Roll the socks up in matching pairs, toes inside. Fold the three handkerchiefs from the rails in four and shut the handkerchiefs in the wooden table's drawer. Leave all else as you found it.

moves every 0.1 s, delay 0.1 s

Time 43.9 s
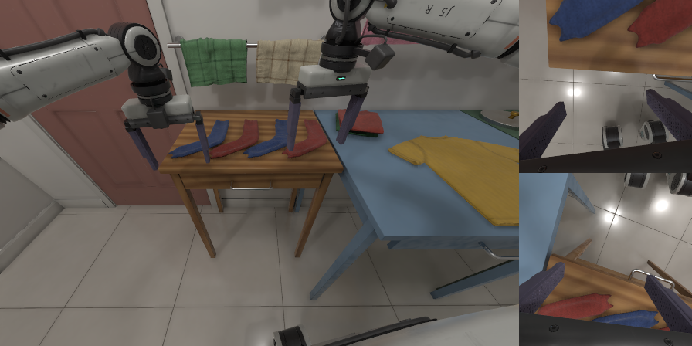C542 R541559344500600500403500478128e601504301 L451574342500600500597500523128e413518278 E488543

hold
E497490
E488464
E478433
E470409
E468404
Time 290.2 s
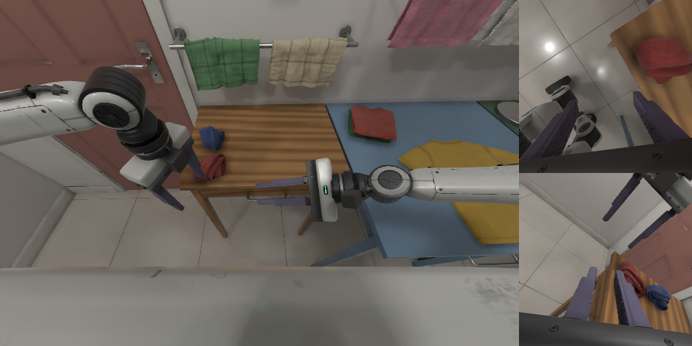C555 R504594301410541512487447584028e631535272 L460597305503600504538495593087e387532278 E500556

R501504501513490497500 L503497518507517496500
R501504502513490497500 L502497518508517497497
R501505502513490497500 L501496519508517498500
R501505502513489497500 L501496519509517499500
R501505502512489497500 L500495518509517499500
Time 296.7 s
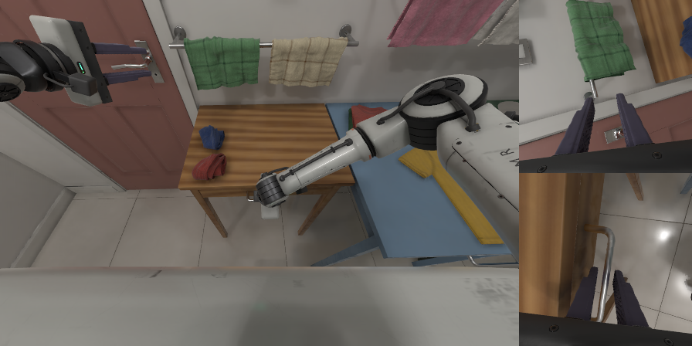C555 R512646321499594534503534406025e572537306 L433547369528535589489594467036e371527247 E500556

hold
hold
hold
R500500500500500500495
hold
R500500500500500500495
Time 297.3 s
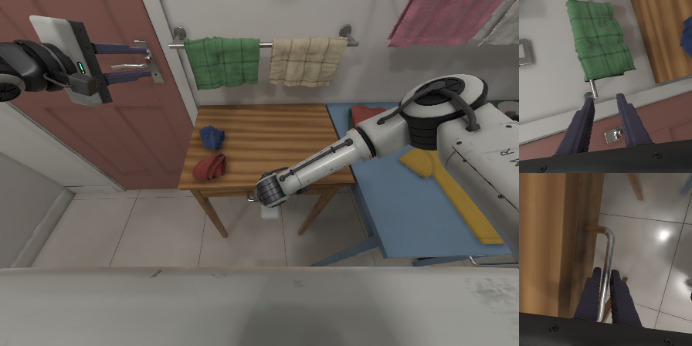C555 R512646321499594534503534406015e572537306 L433547369528535589489594467036e371527247 E500556

hold
R500500499500500500497
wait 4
R500500498
R499500497
R499500495
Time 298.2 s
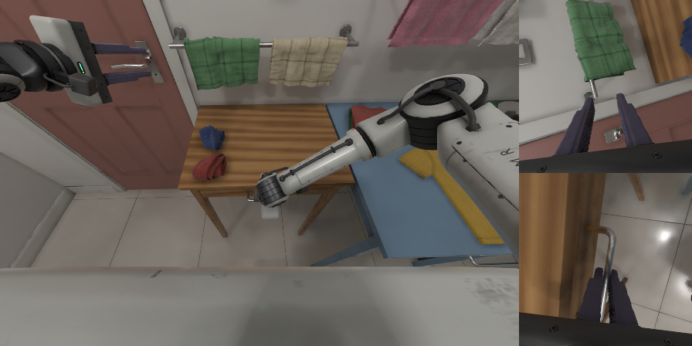C555 R512645321499594535504535406010e572537306 L433547369528535589489594467036e371527247 E500556

R499500493
R499500489499501501500
R499500486
R499500484
R499501483
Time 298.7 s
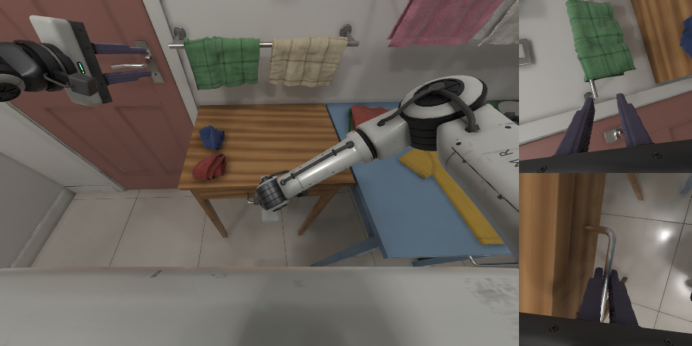C555 R512645318499594535504535406010e572537306 L433547369528535589489594467036e371527247 E500556

R499501482498501501500
R499501480496501501500
R499501477495500500500
R499501474493500500500
R499501471492501501500
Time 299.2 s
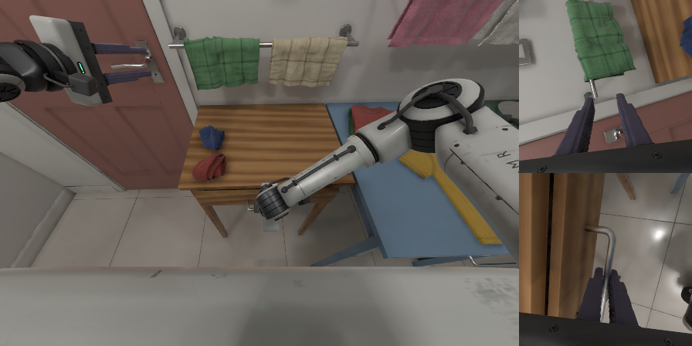C555 R512645310499595531504531405010e572538305 L433547369528535589489594467036e371527247 E500556

R499501470492501501500
R499501468492501501500e500500500
R499501468492500501500
R499501468491500501500 L500500500
R498501470491501501500
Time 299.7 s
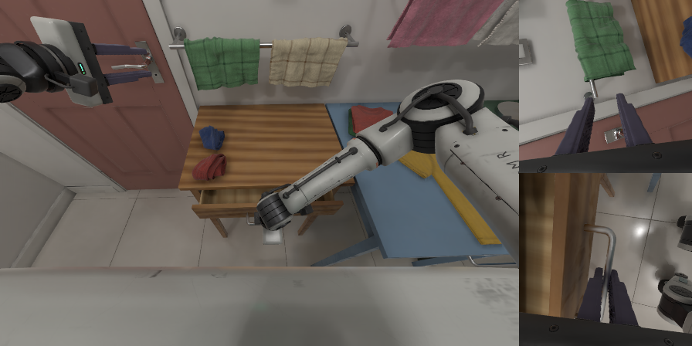C555 R513646297499598519504519402010e572538305 L433547369528535589489594467036e371528247 E500556

R498501470490501501500
R498502470490501501500
R498502470490501501500
R498502470489500501500
R498501473490500501500
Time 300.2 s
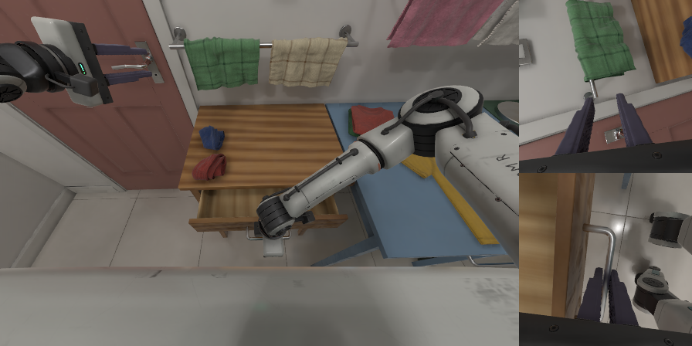C555 R513646286500600506504506400010e574540305 L433547369528535589489594467036e371528247 E500556

R498501476492501501500
R498501481494501501500
R498501485495501501500
R498501490
hold
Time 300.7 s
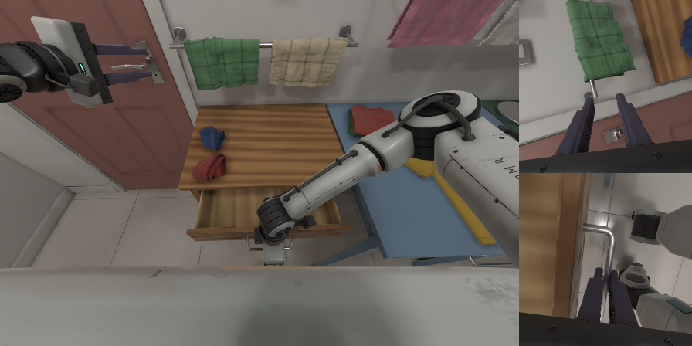C555 R514646277500600495504495400010e574542305 L433547369528535589489594467036e371528247 E500556

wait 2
R498501493498501501500
R498501490497501501500
R498501488496501500500
R498501488496501500500
R497501488496501501500e499501500
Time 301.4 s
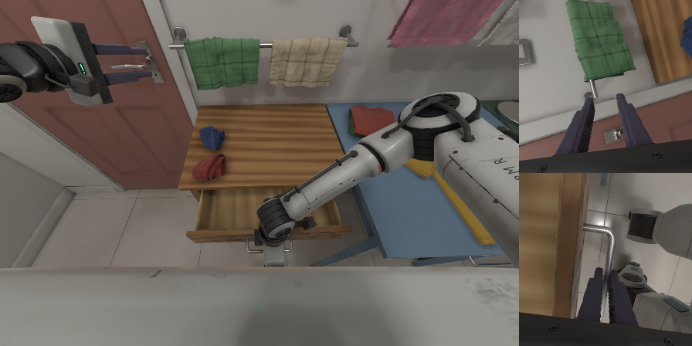C555 R514646276500600493504493400010e574542305 L433547369528535589489594467036e371528247 E500556

R497501488
R497501488497501501500
R497501488496501501500
R497501488496501501500
R497501488496501501500
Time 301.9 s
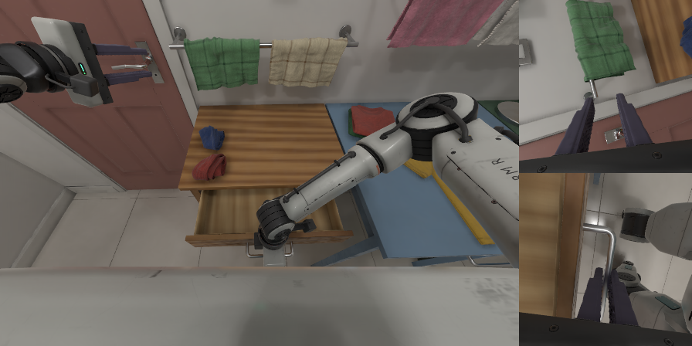C555 R514646272501599488504488401010e574542305 L433547369528535589489594467036e371528247 E500556

R497500487
R497500488497501501500
R497500488496501501500
R497500488496502501500
R497500488496502501500
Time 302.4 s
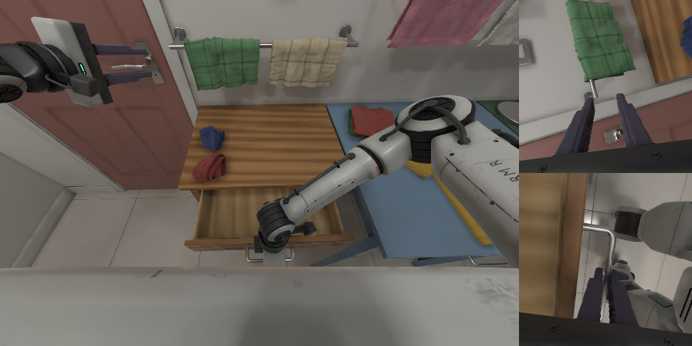C555 R514646268501599484504484401010e574544304 L433547369528535589489594467036e371528247 E500556

R497500488
R497500489497501501500
R497500488496501501500
R497500488496501501500
R497500488497501501500
